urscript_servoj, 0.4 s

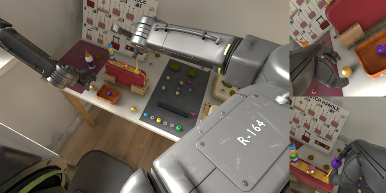R joints 96 36 -109 111 51 -52 101, 531 -34 240, -3 34 -94, 100 -1 -3, 10, tips 14 22 91, 15 52 92, 5 38 53, -9 36 47, -18 35 43. L joints 77 41 -127 118 16 -69 119, 425 166 42, -1 0 -100, -99 -17 1, 45, tips 13 -11 104, 20 -68 105, 6 -68 105, -8 -34 55, -18 -33 50. Torso joints 788. Base. Camera 149 -220 644, 47 17 -87, 41 -91 4
servoj([1.6828, 0.6255, -1.9076, 1.9438, 0.8866, -0.9122, 1.7546]) # right
rq_move(223) # right
set_thumb([0.014, 0.022, 0.091]) # right
set_index([0.015, 0.052, 0.092]) # right
set_middle([0.005, 0.038, 0.053]) # right
set_ring([-0.009, 0.036, 0.047]) # right
set_little([-0.018, 0.035, 0.043]) # right
servoj([1.3387, 0.7228, -2.2244, 2.0508, 0.2737, -1.2082, 2.0727]) # left
rq_move(112) # left
set_thumb([0.013, -0.011, 0.104]) # left
set_index([0.020, -0.068, 0.105]) # left
set_middle([0.006, -0.068, 0.105]) # left
set_ring([-0.008, -0.034, 0.055]) # left
set_little([-0.018, -0.033, 0.050]) # left
set_torso([0.788])
set_base([0.000, 0.000, 0.0000])

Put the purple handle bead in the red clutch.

servoj([1.5519, 0.5945, -1.9585, 1.8779, 0.7061, -0.8490, 1.8381]) # right
rq_move(255) # right
set_thumb([0.014, 0.024, 0.089]) # right
set_index([0.016, 0.045, 0.089]) # right
set_middle([0.005, 0.038, 0.055]) # right
set_ring([-0.009, 0.036, 0.048]) # right
set_little([-0.017, 0.035, 0.044]) # right
servoj([1.3413, 0.7241, -2.2240, 2.0542, 0.2757, -1.2098, 2.0714]) # left
set_thumb([0.013, -0.010, 0.104]) # left
set_index([0.020, -0.069, 0.105]) # left
set_middle([0.005, -0.069, 0.105]) # left
set_torso([0.787])
